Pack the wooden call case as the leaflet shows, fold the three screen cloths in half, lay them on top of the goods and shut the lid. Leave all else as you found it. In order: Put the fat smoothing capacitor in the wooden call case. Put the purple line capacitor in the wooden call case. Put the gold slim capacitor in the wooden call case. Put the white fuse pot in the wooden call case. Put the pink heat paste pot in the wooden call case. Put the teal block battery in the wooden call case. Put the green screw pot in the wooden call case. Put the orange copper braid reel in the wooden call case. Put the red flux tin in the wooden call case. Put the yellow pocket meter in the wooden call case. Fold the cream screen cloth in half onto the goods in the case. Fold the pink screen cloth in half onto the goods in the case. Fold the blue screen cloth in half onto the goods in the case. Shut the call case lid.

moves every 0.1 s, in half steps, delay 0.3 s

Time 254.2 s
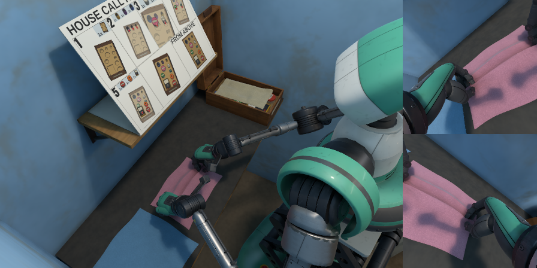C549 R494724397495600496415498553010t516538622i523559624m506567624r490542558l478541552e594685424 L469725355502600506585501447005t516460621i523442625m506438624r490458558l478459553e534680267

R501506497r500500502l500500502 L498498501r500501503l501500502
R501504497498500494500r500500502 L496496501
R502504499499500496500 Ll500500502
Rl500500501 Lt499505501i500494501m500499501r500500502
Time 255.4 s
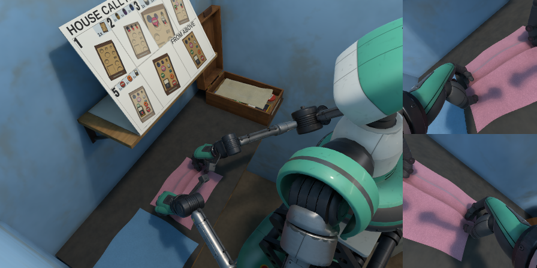C549 R494724397497600495415500553017t515532624i524561625m506566625r490541564l478540558e594684424 L468724355503600506585500447037t515481624i524429625m506429625r490460566l478461559e533680268

hold
Rt500502499i500498499m500497499 Lt500496500i500503500m500504500
R498498501t500508498i499496499m500495498r500500499 L500498500t500495500i500504500m500505500
R498498501498500501500t501514496i499494498m500492497r500500497l501500498 L500496500i500504500
Rt501514495i499494498m500493497 Lt500496500i500504500m500505500
Ri499495499r500500497l501501498 Lt500496500i500504500m500505500
Rt501507498m499497500r500500497l500501498 Lt500496500i500504500m500505500
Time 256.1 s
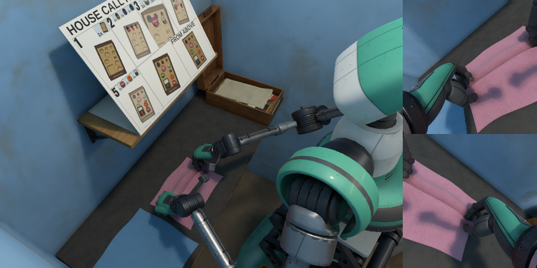C549 R494724397497600495415500553012t515534623i523558624m506563625r490541564l478540558e593684424 L468724355503600506585500447029t515476624i524431625m506431625r490460566l478461559e533680268

Rl500500498 Lt500496500i500504500m500505500
Rt501507498i500494498m500497500r500501497l500500498 Lt500496500i500504500m500505500
Rt501508498i500493498m500497499l500501498 Lt500496500i500504500m500505500
Rt501508497m500496499r500501498l500501498 Lt500496500i500504500m500505500
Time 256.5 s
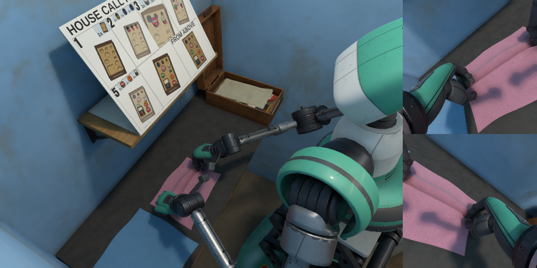C549 R493723397497600495415500553000t515542621i523556624m506557622r490541561l479541555e594684424 L468723355503600506585500447019t515471624i524436625m506437625r490460566l478461559e533680268

Ri498493498r500501498l500501498 Lt500496500i500504500m500505500
Rt501509497i498492498m500496499 Lt500496500i500505500m500505500
Ri498492497r499501499 Lt500496500i500505500m500505500
Rm500496498 Lt500495500i500505500m500505500
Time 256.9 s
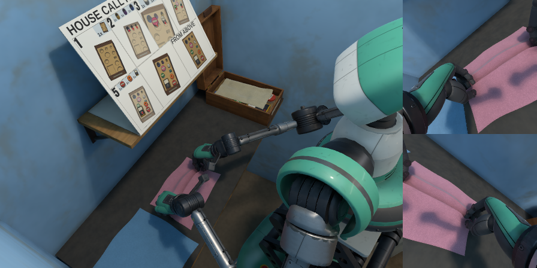C549 R493723397497600495415500553000t516543622i524555625m506556623r490542558l478541553e594684424 L468724355503600506585500447009t515466624i524441625m506443625r490460566l478461559e533680268

Rt501511496i499491497m500495498 Lt500495500i500505500m500506500
Lt500493499i500505499
Lt500495500i500506499
Lt500490497i499504499m499505497
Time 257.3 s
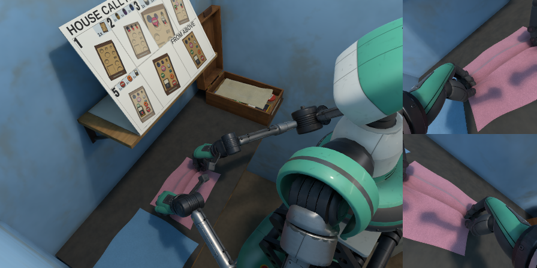C549 R493723397497600495415500553000t516543622i523555625m506555624r490543556l478542551e594684424 L468724355503600506585500447001t515463625i524446625m507448626r490460566l478461559e533680268

Lt501483494i497507497m498509495r500500497l501500498
Lt502476491i496510496m498512493
Lr500500497l501500497
Lr500500497
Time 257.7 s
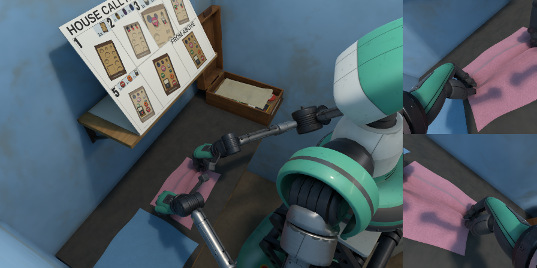C549 R493723397497600495415500553000t516542622i524554625m506555624r490543556l478542551e594684424 L468723355503600506585500447000t515463626i525449626m507450627r490460566l478461559e533680268

Ll500500498
L500500500r500500497l500500498
R500496500 L500498500r500500497l500499498
R500492500 L500494500l500499498
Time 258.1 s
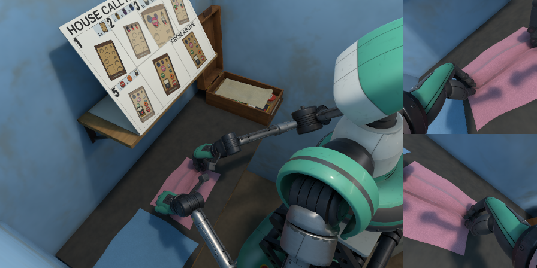C549 R493723397497600495415500553000t516542622i524554625m506555624r490543556l478542551e594684424 L468723355503600506585500447000t514462626i524450626m505451627r490460563l479461557e533680268

R500490500 L500490500r500499497l500499498
R500488500 L500488500l500499498
R500484500 L500486500l500499498
R500482500 L500482500r499499499
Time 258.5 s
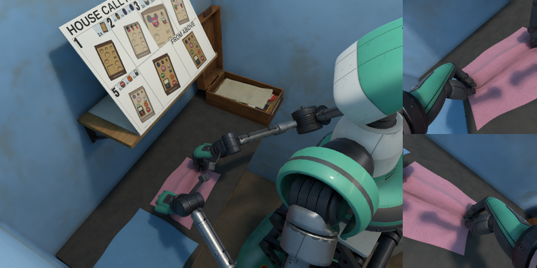C549 R493723397497600495415500553000t516542622i524554625m506555624r490543556l478542551e593684424 L468723355503600506585500447000t514462626i524450626m505451627r490460559l479460554e533680268

R500480500 L500480500
R500478500 L500478500r500498499
R500476500 L500476500
R501476502 L500474500
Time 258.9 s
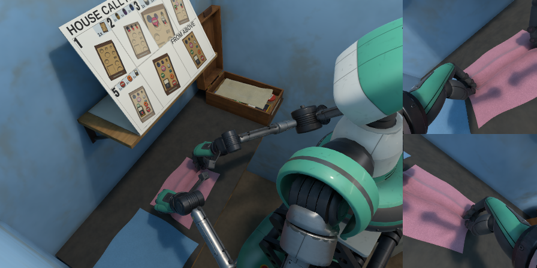C549 R493720397497600495415500553000t516542622i524554625m506555624r490543556l478542551e593684424 L468720355503600506585500447000t514462626i523450625m505451627r490459557l478458551e532680267

R501476502 L500474500
R500474500 L502474499
R500474500 L502474499
R500474500 L500474500
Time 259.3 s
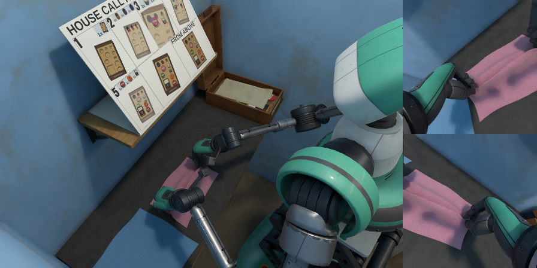C549 R493715397497600495415500553000t516542622i524554625m506555624r490543556l478542551e592683424 L468715355503600506585500447000t514462626i523450625m505451627r490457556l478458551e531679267

R500474500 L500474500
R500474500 L500476500
R500478500 L500478500
R500480500 L500480500
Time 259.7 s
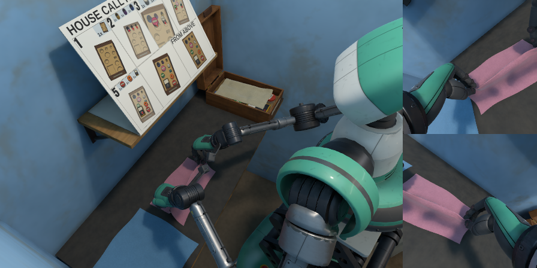C549 R493710397497600495415500553000t516542622i524554625m506555624r490543556l478542551e591682425 L468711355503600506585500447000t514462626i523450625m505451627r490457556l478458551e530678267

R500482500 L500482500
R500486500 L500486500
R500492500 L500492500
hold
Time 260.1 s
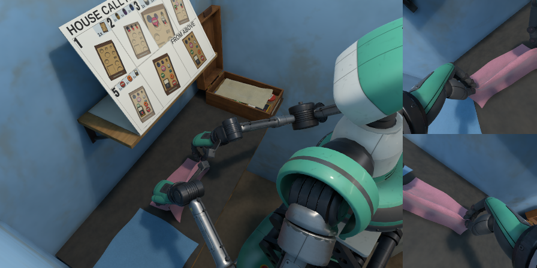C549 R493706397497600495415500553000t516543622i524554625m506555624r490543556l478542551e590681425 L468706355503600506585500447000t514462626i523450625m505451627r490457556l478458551e528677267

hold
hold
hold
hold
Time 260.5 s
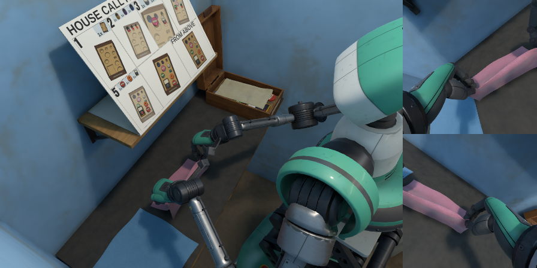C549 R493703397497600495415500553000t516543622i524554625m506555624r490543556l478542551e589680425 L468704355503600506585500447000t514462626i523450625m505451627r490457556l478458551e528677267

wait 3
R506498498 L506496498
R510496494 L510492494
R516496492e507502508 L515490490
R518498491 L517492489
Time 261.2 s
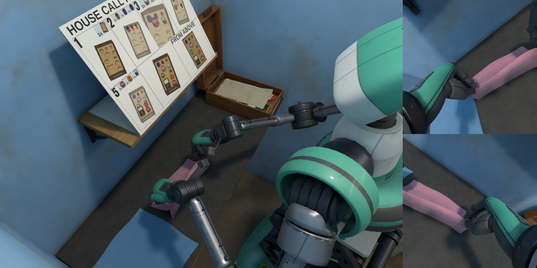C549 R493703397497600495415500553000t516543622i524554625m506555624r490543556l478542551e589680425 L468704355503600506585500447000t514462626i523450625m505451627r490457556l478458551e528677267

R518500491 L518498491
R514504492 L512502493
R505508496 L506504498
R498510501 L498506501
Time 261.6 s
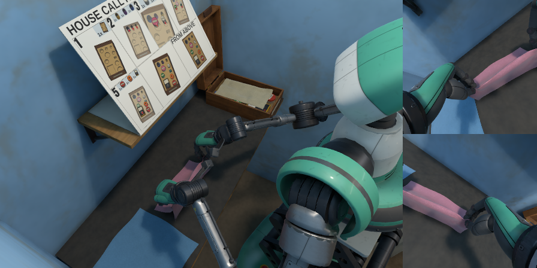C549 R497703395496600495415500553000t516543622i524554625m506555624r490543556l478542551e590681426 L471702353503600506585500447000t514462626i523450625m505451627r490457556l478458551e530677266

R490512506 L490510506
R483514511 L482510509
R475516514 L475512514
R472516516 L472514516
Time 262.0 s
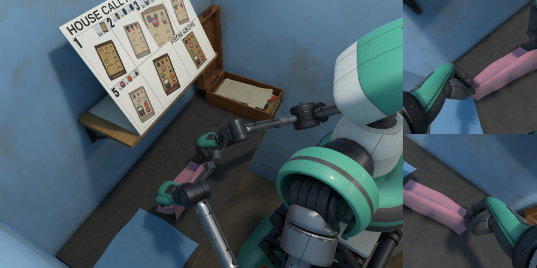C549 R498704395497600495415500553000t516543622i524554625m506555624r490543556l478542551e591682426 L472703353503600506585500447000t514462626i523450625m505451627r490457556l478458551e532677265

R471520518e488484509 L471520518
R471524518e486476519 L471526518
R472528517e486472519 L472530517
R474530515e486476514 L474534515
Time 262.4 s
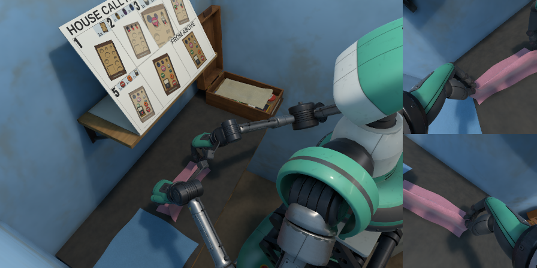C549 R492708398497600494415500553000t516543622i524554625m506555624r490543556l478542551e590681425 L467706356503600505585500447000t514462626i523450625m505451627r490457556l478458551e528677268

R477530513e485476512 L477534513
R480530510e487480511 L481536512
R486524508e490482508 L484530508
R490522506e493488505 L490526506
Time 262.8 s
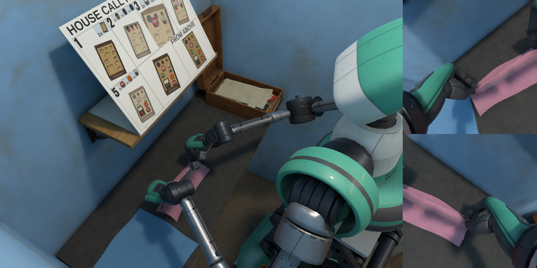C549 R486714401497600495415500553000t516543622i524554625m506555624r490543556l478542551e586675428 L461713359503600505585500447000t514462626i523450625m505451627r490457556l478458551e524678271

R493516505e495490504 L493520505
R496514501e497492503 L494516502
L498508501
R498500501 L500502500
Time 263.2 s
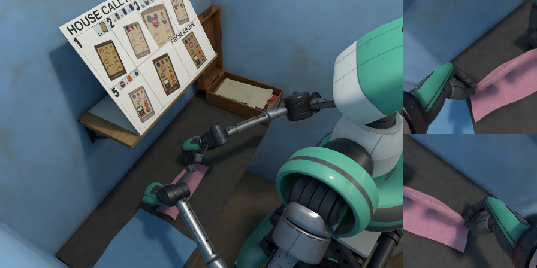C549 R483719403497600495415500553000t516543622i524554625m506555624r490543556l478542551e584672430 L458719361503600505585500447000t514462626i523450625m505451627r490457556l478458551e523680274

hold
hold
hold
hold
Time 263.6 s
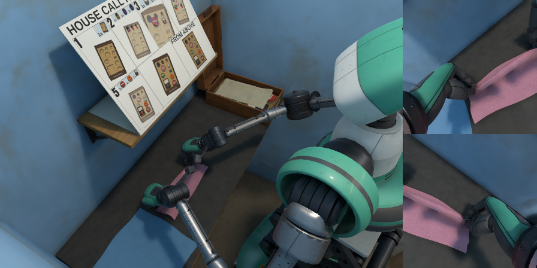C549 R483721403497600495415500553000t516542622i524554625m506555624r490543556l478542551e583671430 L458721361503600505585500447000t514462626i523450625m505451627r490457556l478458551e523680274

hold
Lt503478492i498508497
Rt500504498i498497498m500500499r500500502l501499501 Lt502486494i499502498m500504496r500501502l500501501
Rt500492501i499507500m500508501r500499504l501497503 Lt501502498i501488501m501490498r500502506l500501503
Rt499483502i500514500m500513501r500498508l501498507 Lt501513499i500482501m501481500l501503506
Rt500481502i500515500m500513501 Lt500516500i500482501m501481500l501502507
Rt500488501i500509500m500507501r500499505l500500504 Li500490499m500489500r500500502
Rl500500502 Lt500505500i500496499r500500502
Rt500499500
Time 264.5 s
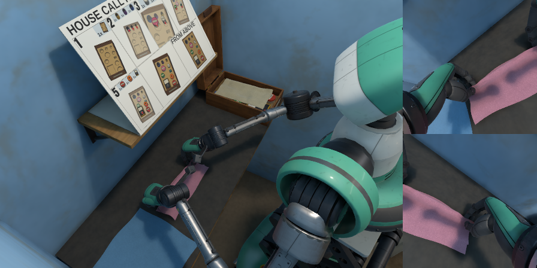C549 R483721403497600495415500553004t516539623i523557625m506559624r490542559l479540553e583671430 L458721361503600505585500447001t515461624i524445626m506445625r490459560l478460553e523680274

Rr500500501 Lr500500502
Lr500500502
hold
R500496500 L500496500r500501502
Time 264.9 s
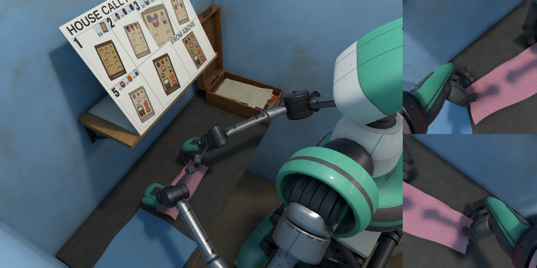C549 R483721403497600495415500553030t515524624i524569625m506569625r490540565l478539559e583671430 L458721361503600505585500447031t515476624i524431625m506430625r490459563l479461559e523680274

R500492500e497488510 L500490500
R502484499e495480515 L502482499
R506478498e498480516 L506478498
R512476493e501486513 L512478493497500499500
R520478490499498496500 L521482487497500497500
R530484484498498494500 L531486481496498495500
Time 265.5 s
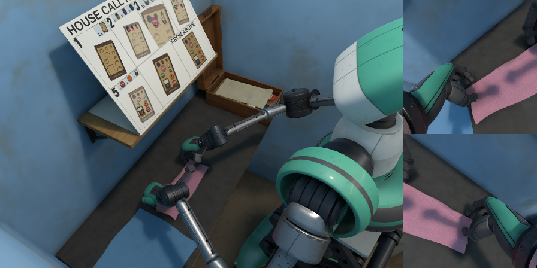C549 R483720403497600495415500553030t515524624i524569625m506569625r490540566l478539559e583669431 L458720361503600506585500447031t515476624i524430625m506430625r491460566l479461559e523680274

R536490477495498493500 L541492477498498494500
R540496476495500493500 L544496474497500493500
R541500477495500493500 L545500473495500493500
R540504476495498493500 L542506475495498493500
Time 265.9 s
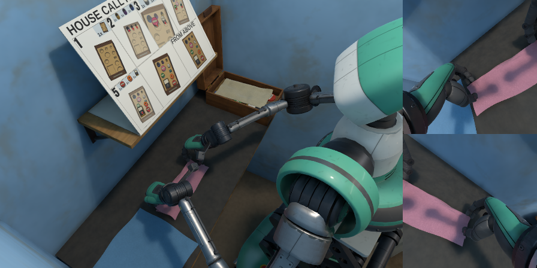C549 R487715401499600494415502553030t515524624i524569625m506569625r490540566l478539559e584667434 L462715359505600504585498447031t515476624i524430625m506430625r491460566l479461559e524678272

R537508479497498493500 L539510478495498493500
R528510484 L529510482
R519510488499500496500 L521510487497500497500e512494487
R512510491 L514508492
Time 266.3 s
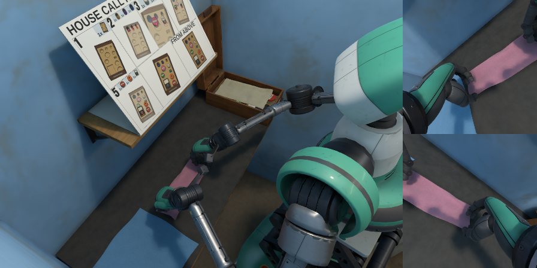C549 R494715397502600491415507552030t515524624i524569625m506569625r490540566l478539559e587669436 L470715354509600502585494448031t515476624i524430625m506430625r491460566l479461559e530678267

R507508495 L509508496499500498500
R504506499
R502502499 L500502500
hold
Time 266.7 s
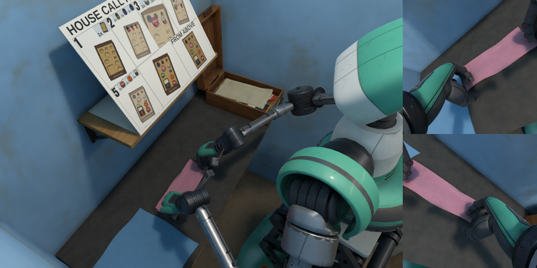C549 R500717393506599490415510552030t515524624i524569625m506569625r490540566l478539559e588671436 L476717351511599500585490449031t515476624i524430625m506430625r491460566l479461559e533677264

hold
R498506501 L500508500
R498514501 L498514501
R500518500 L498518501
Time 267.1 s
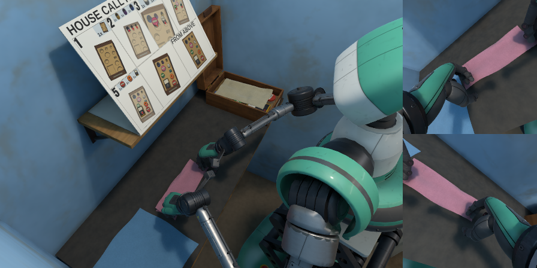C549 R500718393506599490415510552030t515524624i524569625m506569625r490540566l478539559e589672436 L476718350512599500585490449031t515476624i524430625m506430625r491460566l479461559e534677264

R500516500e501500502 L498516501
R500516500 L500514500
R501512502 L500512500
R501510502 L500510500
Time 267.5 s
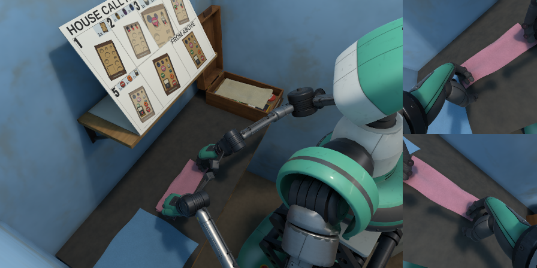C549 R500721393506599490415510551030t515524624i524569625m506569625r490540566l478539559e589672435 L476721351512599500585489449031t515476624i524430625m506430625r491460566l479461559e534677264

R500506500m500501500 L500510500
R500504500 Lm500497502
R500502500 Lm500497502
R503502497 L504500499m500498501
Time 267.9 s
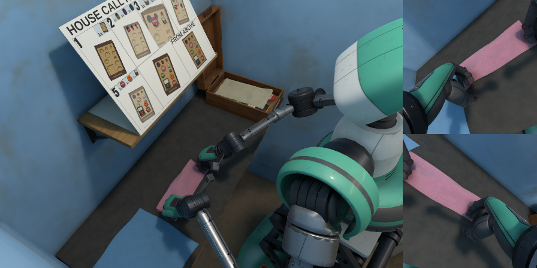C549 R500723393506599490415510552030t515524624i524569625m506569625r490540566l478539559e589672435 L476723351512599500585490449029t515476624i524431625m506433624r491460566l479461559e535678265

R509502494 L509500496
R514502492 L514500492m500497501
R518502491 L517502489
R523502487 L523502487m501501500
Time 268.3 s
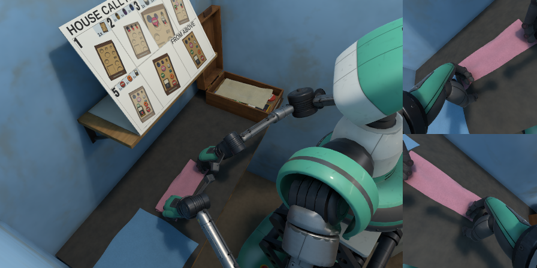C549 R500723393505599490415510552031t515524624i524569625m506570625r490540566l478539559e589673435 L476724350512599500585490449030t515476624i524431625m506431625r491460566l479461559e535678265

R526502483 L526504485
R528502483m500498500 L528504483m500504499
R528502484 L528504483m500505499
R526502485m500497500 L526502485
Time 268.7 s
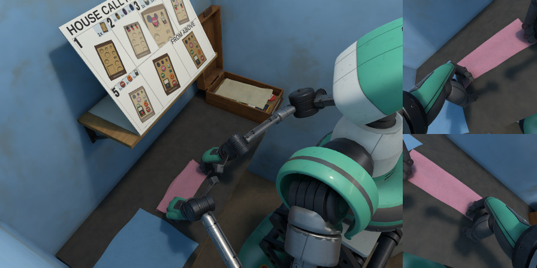C549 R504723391505599490415510552031t515524624i524569625m506571625r490540566l478539559e591674436 L480723348511599500585490449033t515476624i524431625m507427626r491460566l479461559e538677263

R525502486 L525502486m499505500
R521502487 L521502487
R515502490 L516502492
R510502494m499498500 L510502494
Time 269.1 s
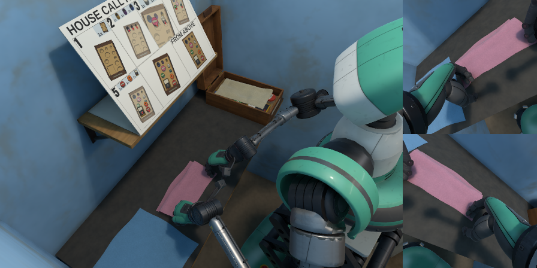C549 R509723388505599490415510552031t515524624i524569625m507570625r490540566l478539559e593675437 L485724345512599500585490449031t515476624i524431625m507430625r491460566l479461559e544676260

R507502497 L507502495
R506502498
Rm500498500 Lm500501499
L502502499
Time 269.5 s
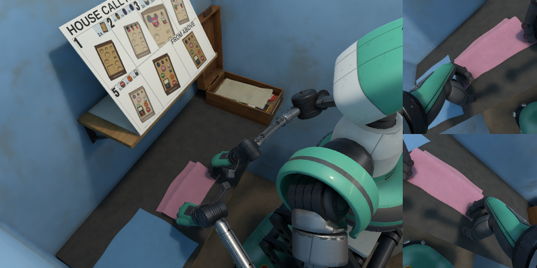C549 R512723386505599490415510552031t515524624i524569625m506570625r490540566l478539559e594676437 L488724344511599500585490449030t515476624i524431625m506431626r491460566l479461559e548675259

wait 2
R504502499m500499500 L504500499499500498500m501500500
R507502495 L507500497
R510502494e501496504 L510500494497500497500i500501500
R514502492 L512500493496500495500m500499500
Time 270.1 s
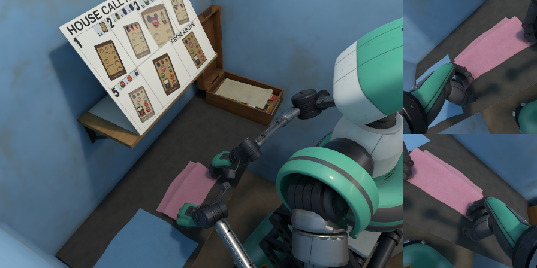C549 R512723386505599490415510551030t515524624i524569625m506569625r490540566l478539559e594676437 L488724344512599500585490449030t515476624i524430625m506432625r491460566l479461559e548675258

R516502492 L514500492497500493500m500499501
R516502492 L516500492497500493500
R514502492 L514500492496500495500i499502500
R512502493 L512502493m499502500
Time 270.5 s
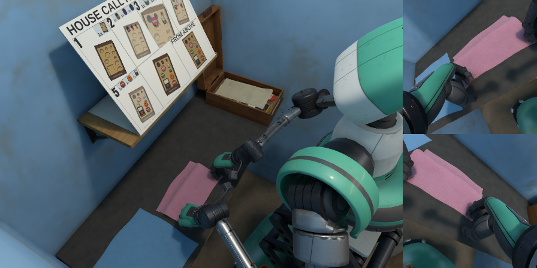C549 R514723385505599490415510552031t515524624i524569625m506569625r490540566l478539559e595676437 L490724342514599498585487449031t515476624i524430626m507431625r491460566l479461559e549674258

R509502494 L507502495499500496500i500499500
Li500499500
Rm501499499
Lm500502500
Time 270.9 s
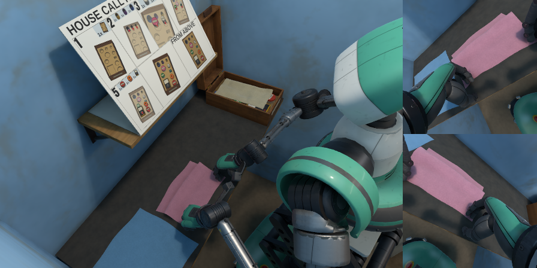C549 R517723384505599490415510552031t515524624i524569625m506569625r490540566l478539559e596677437 L493723341517598496584484449031t515476624i523432625m507429626r491460566l479461559e549674257

R500500500t500502500i500498500m500497500 Lt500497500i500503500m500504500
R499492498i500499500m499499500 L501496497i500502500m500502500r500500499
R500486500t500508498i500497499m499497499r500500498l500500499 L500488500t500492498i500504499m500504498r500499498l500499499
R494478502t500499500i500501500m500501500r501500500l501500500 L494480502501500502500t500499500i500501500m500501500r499500500l500499500
R488476507t500504500i500498500m500498500r500500499 L488476507t500495499i500503499m500503499r500500499
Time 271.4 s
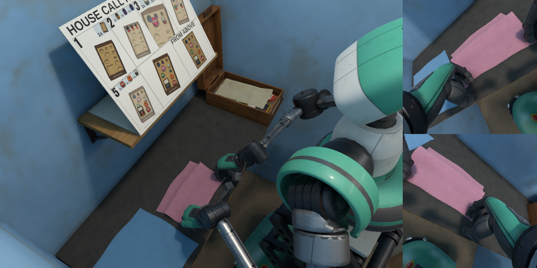C549 R517723384506599490415510552030t515524624i524569625m507569625r490540566l478539559e596677437 L493723341518598496584483449030t515476624i523431625m506431625r491460566l479461559e549674257

R477474511t500498501i500500501m500500501r500500501l500500501 L477476513501500504500t500502501i501500500m500500501r500500501l500500501e470498505
R467476520501500502500t500502500i500499500m500499500 L467476520501500504500t500497500i500502500m500502500
R455482527501498504500t500509498i499496499m500495499r500500498l500500498 L454482525504500505500t500503501i500499501m500499501
R447488530501498504500t500499500i500499500m500500501r500500501l501500500 L447488530505500507500
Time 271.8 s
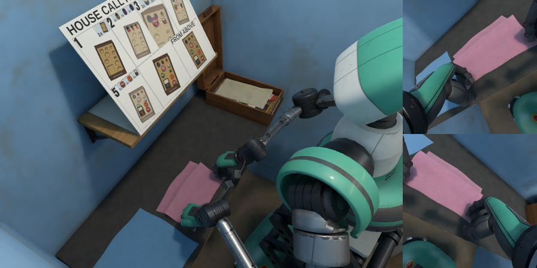C549 R516720384506599490415510551025t515528623i524568625m506567625r490540565l479539559e595676438 L492721341518598496584483449022t515471624i523434625m506433625r490460565l479460559e548674257

R442492532502500506500m500501501r500500501e478480498 L442492534506500509500m500499500
R442494532502500506500l500500501 L442494532506498509500
R443498531m500501500 L443498531506498509500
R451500528501500504500 L449500529505500507500
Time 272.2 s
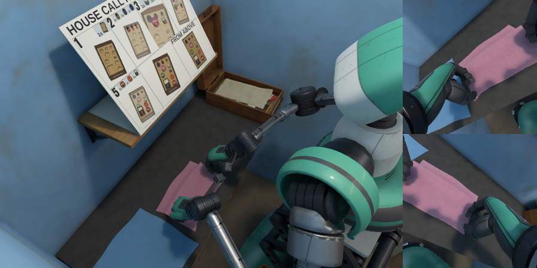C549 R507716389504599490414509551017t515533623i523565625m506564625r490540565l479539558e592673437 L483716346514599499585487449022t515472624i524434626m506434625r490460566l478461560e539674260

R460502524 L459502523504500505500
R468504517501500504500 L470504516502500506500
R480504510 L481502512
R490502506 L490502506
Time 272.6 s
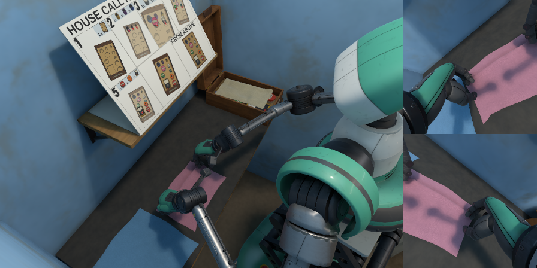C549 R495715395502600491414506551024t515527624i524566625m506566626r490540566l479539559e587669436 L471716353509600502586493449024t515473625i524434626m506434625r490460566l478461560e530676266

R496500501501500502500
R500500500
L501500502
hold
